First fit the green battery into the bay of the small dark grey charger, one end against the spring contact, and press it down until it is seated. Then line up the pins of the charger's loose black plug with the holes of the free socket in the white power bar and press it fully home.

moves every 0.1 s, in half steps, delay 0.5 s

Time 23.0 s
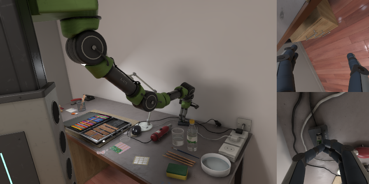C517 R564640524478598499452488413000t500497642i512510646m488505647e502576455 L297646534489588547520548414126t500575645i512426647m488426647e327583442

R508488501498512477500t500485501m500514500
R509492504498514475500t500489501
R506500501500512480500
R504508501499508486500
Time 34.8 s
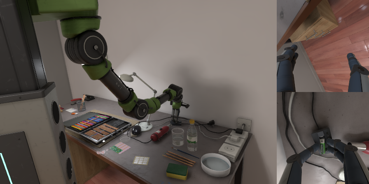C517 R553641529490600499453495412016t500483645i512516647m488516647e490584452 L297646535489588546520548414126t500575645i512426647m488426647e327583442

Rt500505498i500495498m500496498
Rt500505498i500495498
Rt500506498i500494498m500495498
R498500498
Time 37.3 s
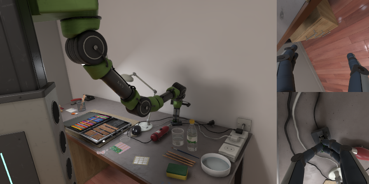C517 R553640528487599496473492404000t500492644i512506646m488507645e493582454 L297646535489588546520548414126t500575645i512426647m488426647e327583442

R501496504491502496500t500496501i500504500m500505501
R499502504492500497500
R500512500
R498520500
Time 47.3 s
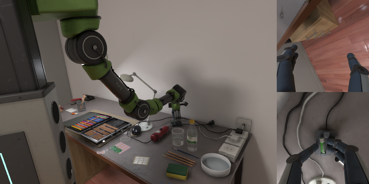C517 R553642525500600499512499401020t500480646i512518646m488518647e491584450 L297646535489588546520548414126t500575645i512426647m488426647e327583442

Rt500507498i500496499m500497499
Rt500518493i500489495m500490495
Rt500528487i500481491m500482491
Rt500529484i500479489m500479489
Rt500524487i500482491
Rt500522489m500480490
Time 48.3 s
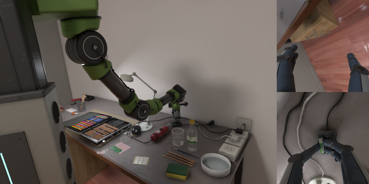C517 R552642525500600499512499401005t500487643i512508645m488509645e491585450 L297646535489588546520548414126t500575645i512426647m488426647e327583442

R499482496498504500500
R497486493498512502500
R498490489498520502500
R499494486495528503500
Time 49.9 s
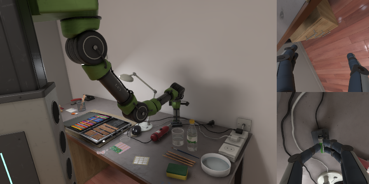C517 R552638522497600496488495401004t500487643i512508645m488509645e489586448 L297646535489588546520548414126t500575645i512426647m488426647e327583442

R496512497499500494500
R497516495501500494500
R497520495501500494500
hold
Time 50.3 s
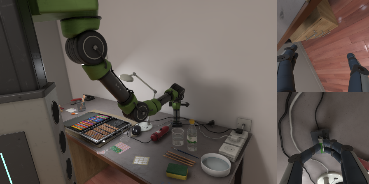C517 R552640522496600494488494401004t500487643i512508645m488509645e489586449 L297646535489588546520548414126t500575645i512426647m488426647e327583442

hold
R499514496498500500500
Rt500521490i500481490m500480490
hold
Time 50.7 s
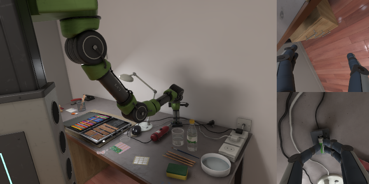C517 R552641522499600495488495401004t500487643i512508645m488509645e488587448 L297646534489588547520548414126t500575645i512426647m488426647e327583442

hold
R497518495
R497524495
hold
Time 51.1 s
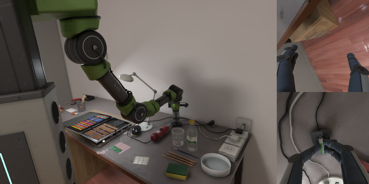C517 R552642522501600495488495401004t500487643i512508645m488509645e487587448 L297646534489588547520548414126t500575645i512426647m488426647e327583442

Rt500521489i500483492m500483492
Rt500518492i500486494m500486494
Rt500514495i500489496m500489496
Rt500509497i500492497m500492497
Rt500505499i500495499m500495499
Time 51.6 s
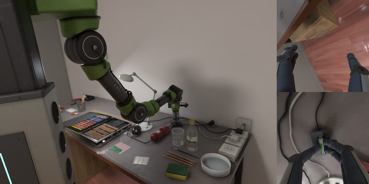C517 R552642522501600495488495401004t500487643i512508645m488509645e487587448 L297646534489588547520548414126t500575645i512426647m488426647e327583442

R499516496t500503499i500497499m500497499
R498506498t500501500i500499500m500499500
R498500498t500499500i500501500m500501500
R498498498t500498500i500502500m500502500
R498490498502496502500t500496500i500504500m500503500
R498476498506490501500t500490501i500512500m500511500
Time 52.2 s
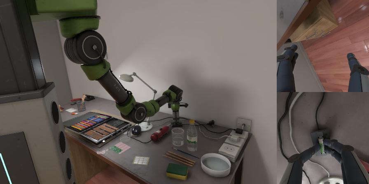C517 R552642522501600495488495401006t500487643i512509645m488510646e487587448 L297646534489588547520548414126t500575645i512426647m488426647e327583442

R500468502510486502500t500486502i500515501m500514501
R500470512508488499500t500492502i500511501
R502480525506492501500t500497501
R501488537i500502500m500502500
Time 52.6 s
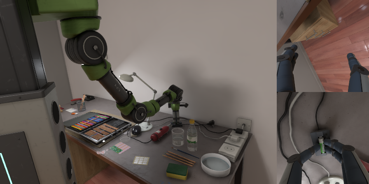C517 R552642522500600494488494401009t500485643i512511646m488512646e487587448 L297646535489588546520548414126t500575645i512426647m488426647e327583442

R504498535502498500500
R500508522i500501500
R500514510
R500516502
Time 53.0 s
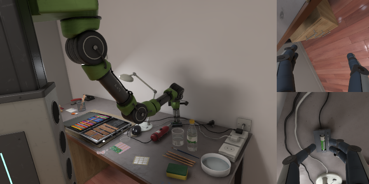C517 R552638523500600498494498400034t500473645i512524646m488525647e488587448 L297646534489588546520548414126t500575645i512426647m488426647e327583442

R498518498
R499524496
R499528496
R499532496i500502502m500501501
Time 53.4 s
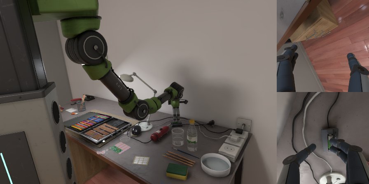C517 R553638529500600499495499400035t500473645i512525646m488526647e490585451 L297646535489588546520548414126t500575645i512426647m488426647e327583442

R497530495m500503501
R497524493i500505502m500505502
R497518493i500506503m500506503
R497506493i500508503m500507503
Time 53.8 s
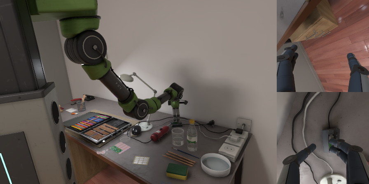C517 R553640529500600499495499400034t500473645i512524645m488524646e490584452 L297646534489588547520548414126t500575645i512426647m488426647e327583442

R497496493i500509503m500508503
R497488493i500509503m500509503
R499480494i500508502
R499468496i500505501
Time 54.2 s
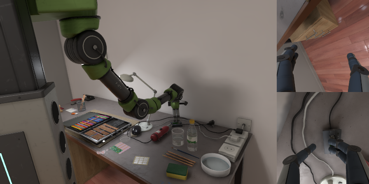C517 R553641530501600499495499400031t500473645i512521645m488522645e490584452 L297646534489588547520548414126t500575645i512426647m488426647e327583442

R498464498i500499499m500498499
R498474498i500496498m500496498
hold
hold
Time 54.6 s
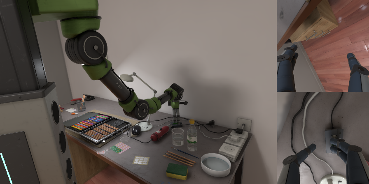C517 R553640529500600499496499400038t500473645i512528648m488528648e490584452 L297646535489588546520548414126t500575645i512426647m488426647e327583442

Rm500499500
Ri500499500
R500494498t500495500i500504500m500504500
R505472495501502496500
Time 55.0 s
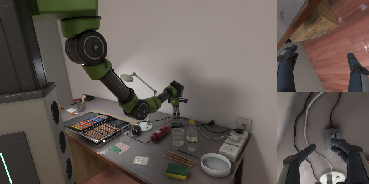C517 R553636529500600499495499400037t500473645i512528647m488528647e490584451 L297646534489588546520548414126t500575645i512426647m488426647e327583442

R518450489499504492500m500504500
R547446478496510479500t500498500
R577456467492516464500
R601470461490520452500
R611480457488524443500
R614486454488526441500
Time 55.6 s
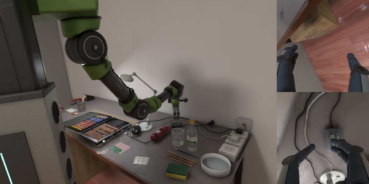C517 R553635529500600500495500400042t500470645i512529647m488529646e490584451 L297646535489588546520548414126t500575645i512426647m488426647e327583442

R614490452491528439500
R616498452494530444500
R618508456497528447500
R619524461498524455500
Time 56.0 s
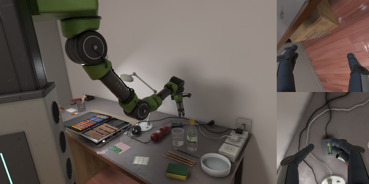C517 R564628525516599496488498401045t500468645i512531647m488531646e491584451 L297646535489588546520548414126t500575645i512426647m488426647e327583442

R612534467499518463500
R579528478498512475500
R543516487501506486500
hold
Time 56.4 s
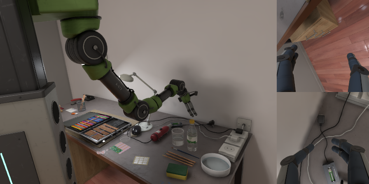C517 R583626517545588486472499404045t500468645i512531647m488531646e490585450 L297646535489588546520548414126t500575645i512426647m488426647e327583442

hold
hold
hold
R500518498500498498500t500502500i500499500m500499500
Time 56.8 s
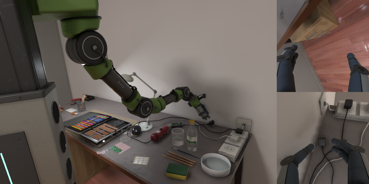C517 R602630512560577478461505408045t500468645i512531647m488531646e496581452 L297646535489588546520548414126t500575645i512426647m488426647e327583442

R502536498499498496500t500507498i500495499m500495499
R506546499499498496500t500503500i500498500m500498500
R509542497t500507499i500494499m500494499
R509534497t500497501i500501501m500501501
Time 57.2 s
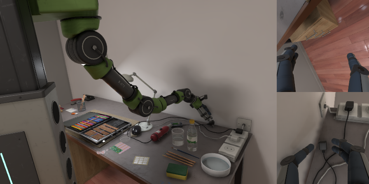C517 R604631511562575478460506409045t500468645i512531647m488531646e496581452 L297646535489588546520548414126t500575645i512426647m488426647e327583442

R509528496t500497501
R505518495
Ri500501500m500501500
hold
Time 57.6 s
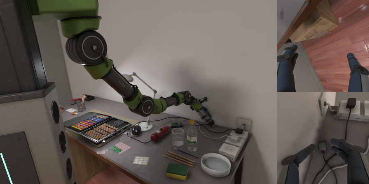C517 R604635511563574478461506408039t500472645i512528646m488528646e497580452 L297646535489588546520548414126t500575645i512426647m488426647e327583442

hold
hold
Rt500506500i500495500m500495500
hold
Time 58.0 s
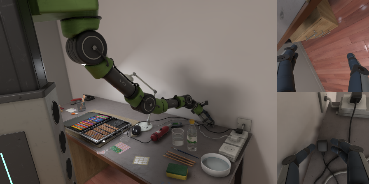C517 R606641511564574478461506408040t500471645i512528647m488528647e499578454 L297646535489588546520548414126t500575645i512426647m488426647e327583442

Rt500506500i500495500m500495500
Rt500506500i500495500m500495500
Rt500506500i500495500m500495500
Rt500501500i500499500m500495500
Rt500507497i500495498m500495498
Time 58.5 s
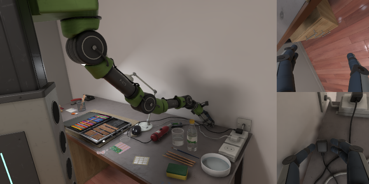C517 R606642511564574478461506408036t500473646i512527647m488527647e500578454 L297646535489588546520548414126t500575645i512426647m488426647e327583442

Rt500518492i500487495m500488495
Rt500527487i500479492m500480492
Rt500528486i500477491m500478491
R498496498498500502500t500526488
R500496500495504503500m500477491
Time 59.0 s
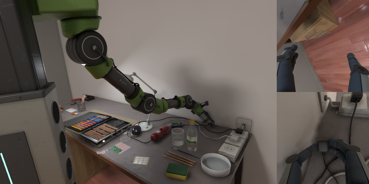C517 R606642511564574478461506408028t500477646i512523647m488522647e500578454 L297646535489588546520548414126t500575645i512426647m488426647e327583442

R500496500493506503500
R498496500495506503500
hold
R498496498
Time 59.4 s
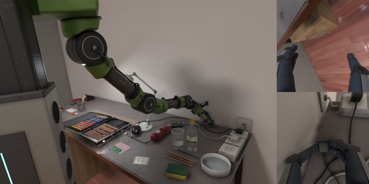C517 R606642511564574478461506408024t500481644i512522646m488522646e500578454 L297646535489588546520548414126t500575645i512426647m488426647e327583442

hold
hold
R498496498
R498486498e502488502 L498488498e500488502
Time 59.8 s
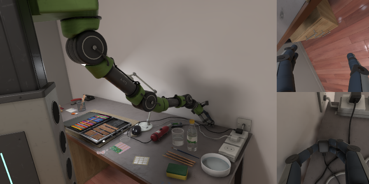C517 R606642511562574475459503409024t500481644i512522646m488522646e501576456 L297646535489588546520548414126t500575645i512426647m488426647e327583442

R498470498e500472502 L498472498e500472502
R498450498e500458502 L498452498e500456502
R498438498e498450500 L498440498e500446502
R498434498e498446500 L500436498e500444502
R498440498e500444502 L500444498e499442504
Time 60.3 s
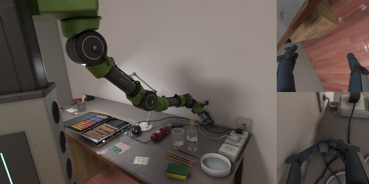C517 R606642511561574474458503409024t500481644i512522646m488522646e501575456 L297646535489588546520548414126t500575645i512426647m488426647e327583442

R498456498e503444505 L500460498e499448504
hold
hold
hold
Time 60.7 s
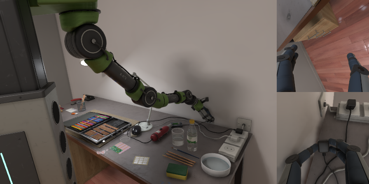C517 R606634511562574474458503409024t500481644i512522646m488522646e501570456 L297638535489588547520548414126t500575645i512426647m488426647e327578442

Rt500524489i500476491
hold
hold
R490488464490494512500
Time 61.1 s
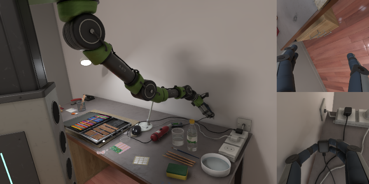C517 R606628511562574474458503409024t500481644i512522646m488522646e501562456 L297633535489588546520548414126t500575645i512426647m488426647e327570442

R482482432479488525500
R474480406471474535500
R472480397471462539500
R470484395472452540500
R473486393477444538500
R475488392483440538500
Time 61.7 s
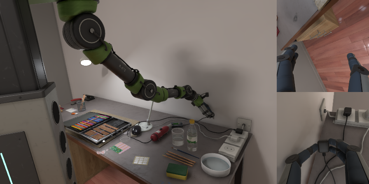C517 R606628510561575473459501409024t500481644i512522646m488522646e501562455 L297632535489588546520548414126t500575645i512426647m488426647e327569442

R478490388490438535500
R478492386496438532500
R480494385503440529500
R484494385507444528500 L498498498
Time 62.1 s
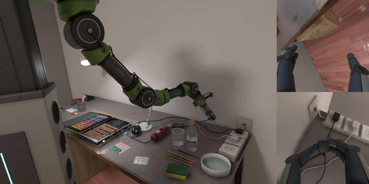C517 R602625496551580470473482406024t500481644i512522646m488522646e499569446 L297632534489588546520548414126t500575645i512426647m488426647e327569442

R487496384511448526500
R490498384514452525500
R495500383514454523500
R499504384514456523500
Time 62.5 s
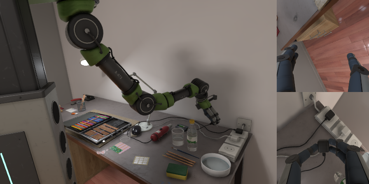C517 R598624477542588479514471405024t500481644i512522646m488522646e498572436 L297632535489588546520548414126t500575645i512426647m488426647e327569442

R503506383514458525500
R505510385511458526500
R504510391509460526500
R500506423507472519500
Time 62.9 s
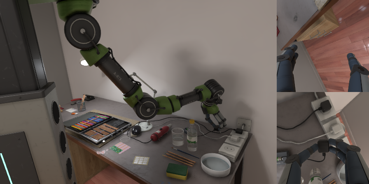C517 R596624462534594493542478412024t500481644i512522646m488522646e501572426 L297632534489588546520548414126t500575645i512426647m488426647e327569442

R498502455504484511500
hold
R497498493t500524490i500476490m500476490
hold
